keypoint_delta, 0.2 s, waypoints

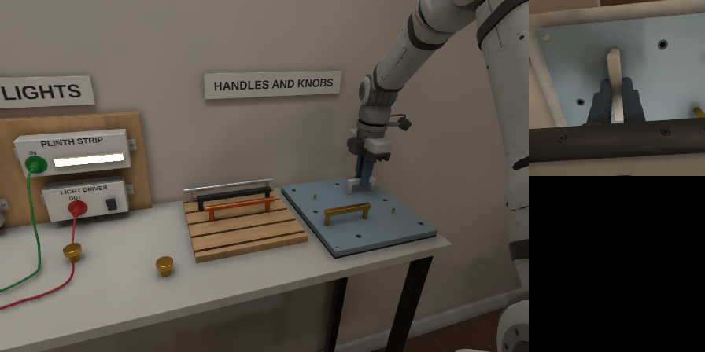R 259 359 738, 0 100 1, 32 1 -95, 11. Camera 412, 1 43 90, 100 -3 0

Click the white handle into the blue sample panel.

R500510502503500486497500506
